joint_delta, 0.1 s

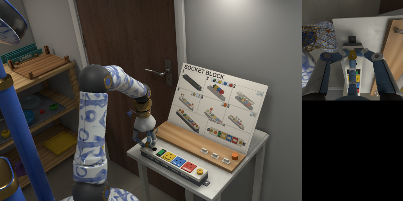R joints -41 20 -6 112 3 48 50, 396 240 54, 0 0 -100, 96 -29 0, 19, tips 0 -17 146, 15 8 146, -15 9 146. Torso joints 495. Base. Camera -102 -731 934, 41 75 -52, 84 -53 -10

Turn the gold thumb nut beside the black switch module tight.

R452503443501529500770485t500509496i487494493m512492494 B500500500
